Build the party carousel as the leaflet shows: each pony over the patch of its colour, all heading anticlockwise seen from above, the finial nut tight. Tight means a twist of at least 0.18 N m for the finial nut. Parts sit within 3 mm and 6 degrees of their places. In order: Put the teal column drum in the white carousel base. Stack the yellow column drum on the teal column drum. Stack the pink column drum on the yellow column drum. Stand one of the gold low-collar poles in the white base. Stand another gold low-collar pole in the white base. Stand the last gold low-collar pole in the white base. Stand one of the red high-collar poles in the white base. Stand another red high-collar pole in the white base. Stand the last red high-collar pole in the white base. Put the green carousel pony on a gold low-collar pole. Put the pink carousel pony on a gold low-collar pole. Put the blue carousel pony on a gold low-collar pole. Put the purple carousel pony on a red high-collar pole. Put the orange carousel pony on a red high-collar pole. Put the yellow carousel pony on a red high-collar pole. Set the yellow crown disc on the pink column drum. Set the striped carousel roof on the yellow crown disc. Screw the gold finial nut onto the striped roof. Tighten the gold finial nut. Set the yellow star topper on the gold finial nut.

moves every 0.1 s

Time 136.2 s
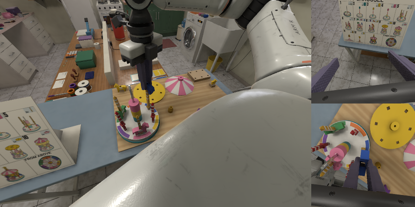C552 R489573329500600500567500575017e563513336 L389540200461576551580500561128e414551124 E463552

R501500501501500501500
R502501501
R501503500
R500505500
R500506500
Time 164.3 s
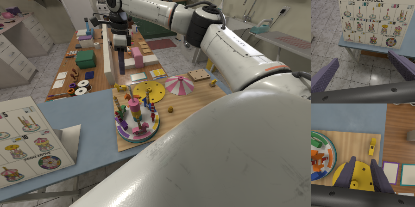C552 R452584368481598494477501597038e533526338 L389539200461576551579500561128e414551124 E463552

R464544517501502505500
R473545511501502504500
R484536506501501503500
R493524503
R498512501
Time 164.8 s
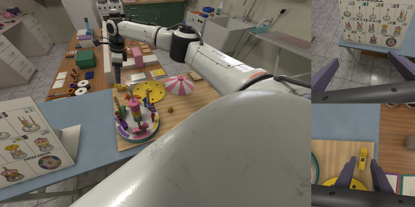C552 R442602373477597494478500598038e520537335 L389539200461576551579500561128e414551124 E463552

R499504500
hold
hold
R501507500
R501515500
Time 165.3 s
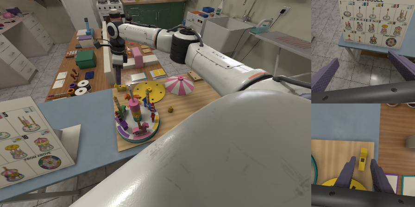C552 R442604373477597495479500598038e521538335 L389539200461576551580500561128e414551124 E463552

R500525500e500509499
R499530500e498511498
R500526499
R500517500
R500508500
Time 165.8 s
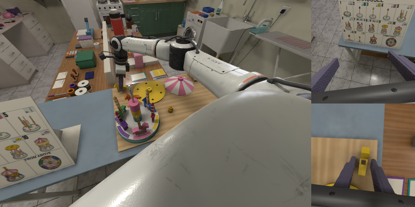C552 R442617372477597495479500598038e520543334 L389540200461576551579500561128e414551124 E463552

hold
hold
R500499500500501500462
hold
R500500501
hold
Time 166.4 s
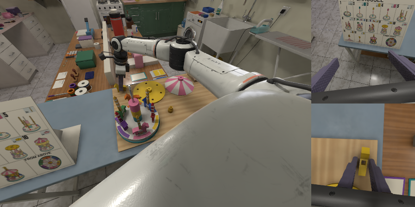C552 R442617373477597495479500598019e520544334 L389540200461576551579500561128e414551124 E463552

hold
hold
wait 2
R500490499
R501477499
R502459498500502500500
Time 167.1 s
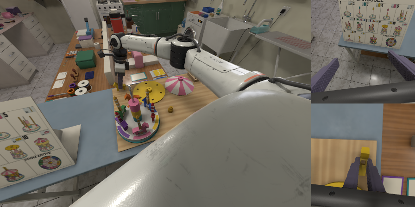C552 R442612372476597495479500598017e521542335 L389540200461576551579500561128e414551124 E463552

R505445494500505500500
R510437488500511500500e523468508
R515438481499517500500e529466507
R522444473499524500500e537468505
R528452467499530500500
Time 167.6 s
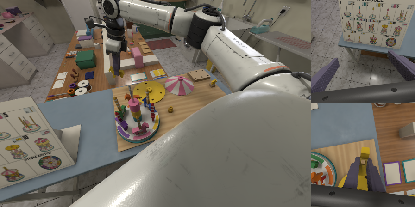C552 R448581364475597503506499600017e536525339 L389540200461576551580500561128e414551124 E463552

R531463464498533499500
R532473463498534499500
R532482463498535499500
R532488462499535500500e520484496
R532492462499535500500
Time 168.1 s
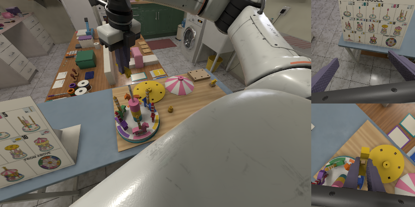C552 R466566345481597517564499577017e552516338 L389539200461576551580500561128e414551124 E463552

R533495462498535499500
R533497462498535499500
R533498462499535499500
R533500461499535499500e502485495
R533503461498534499500e500486495
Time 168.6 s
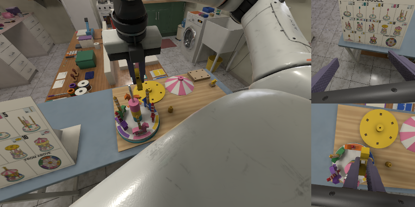C552 R483564324494597525598500522017e557509336 L389540200461576551579500561128e414551124 E463552

R531510463498532499500e498489496
R527516468499528499500
R517519478499519499500
R508519489499509500500
R503512496499503500500
